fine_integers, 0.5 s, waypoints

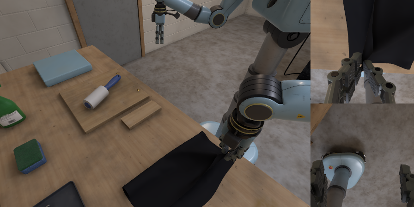R 515 -241 991, 0 0 -100, 0 -100 0, 104. L 279 463 957, -7 -8 -99, 73 -69 0, 3. Camera 465 713 1388, 7 -71 -70, -100 -8 -2
51483,-24099,99058,31413,2,-11,10398,27854,46269,95702,28417,12248,-1449,267

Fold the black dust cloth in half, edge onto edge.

51480,-24104,99056,31414,0,-4,10400,26689,46488,93357,27667,13248,-1289,458
